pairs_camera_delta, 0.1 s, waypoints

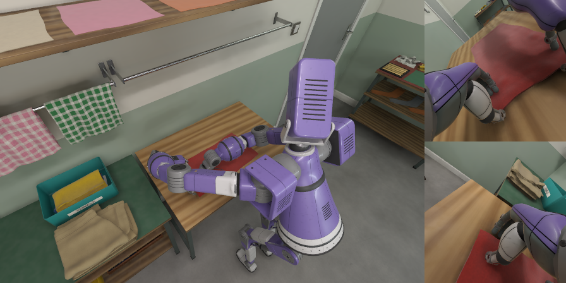R -78 266 1142, -1 65 76, -81 44 -39, 40, tips 14 19 124, 21 74 125, 4 75 125, -13 73 122. L -184 167 1225, 3 63 78, -81 47 -35, 40, tips 15 -19 124, 21 -74 125, 4 -75 125, -13 -73 122. Base. Camera 1052, 2 -66 -75

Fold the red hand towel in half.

R: position x=+1 y=+1 z=+4 rotation rx=-0.1 ry=-0.1 rz=+0.1 grip=-6 thumb thumb_x=+1 thumb_y=+7 thumb_z=-1 index index_x=+0 index_y=-3 index_z=+0 middle middle_x=+0 middle_y=-1 middle_z=+0 ring ring_x=+0 ring_y=-3 ring_z=+0 | L: position x=+3 y=+2 z=+4 rotation rx=+0.3 ry=+0.5 rz=-0.3 grip=-35 thumb thumb_x=+2 thumb_y=-29 thumb_z=-8 index index_x=+0 index_y=+15 index_z=-4 middle middle_x=+0 middle_y=+9 middle_z=-3 ring ring_x=+0 ring_y=+4 ring_z=+0 | base forward=+0 left=+0 turn_left=+0.0
